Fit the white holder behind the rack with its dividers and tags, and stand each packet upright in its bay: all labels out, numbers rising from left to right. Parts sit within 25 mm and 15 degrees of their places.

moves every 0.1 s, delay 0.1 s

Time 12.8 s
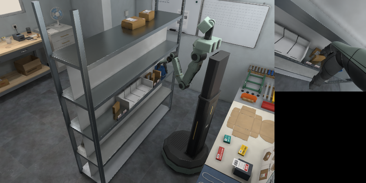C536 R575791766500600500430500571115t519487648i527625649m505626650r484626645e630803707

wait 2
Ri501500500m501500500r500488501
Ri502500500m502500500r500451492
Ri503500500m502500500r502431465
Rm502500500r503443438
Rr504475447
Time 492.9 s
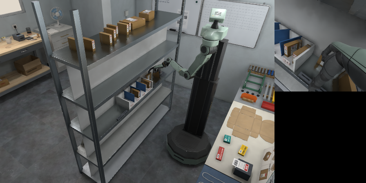C536 R557825793477596482410486540096t520482646i527550577m505644647r487545571e644780722

R500500501
R499501501
hold
hold
hold
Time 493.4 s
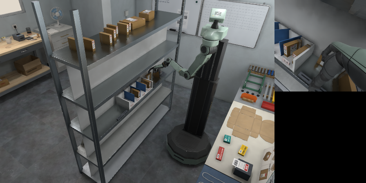C536 R557825793477596482410486541096t520482646i527550577m505644647r487545571e644780722

hold
B495500500
B484500500
B471500500
B460500500
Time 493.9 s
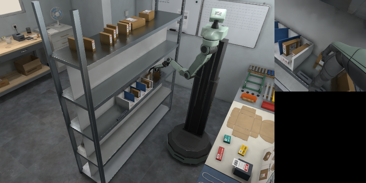C536 R559825796478596483410486541096t520482646i527550577m505644647r487545571e646780725

B454500500
B453500501
B458500501
B468500500
B481500500
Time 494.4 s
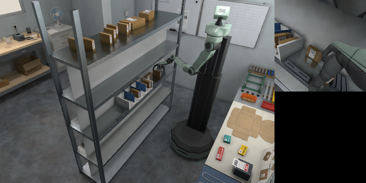C536 R574825817477596482410486541097t520482646i527550577m505644647r487545571e660780744

hold
hold
hold
hold
hold
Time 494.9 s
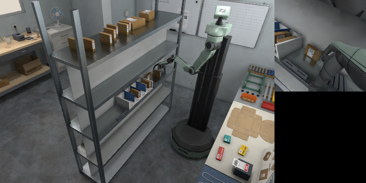C536 R575825818478596483410486541096t520482646i527550577m505644647r487545571e663780748

R494510503500502502500
R486519504500505503500
R483522504500505503500
R483520506501503502500
R488516510501499499500
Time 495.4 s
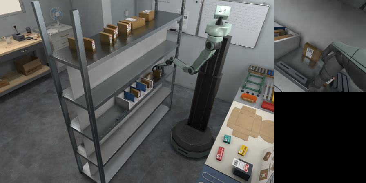C536 R570833820473595483412483545097t520482646i527550577m505644647r487545571e661780748

R494511512500494496500
R497505508500495497500
R499501502
hold
hold
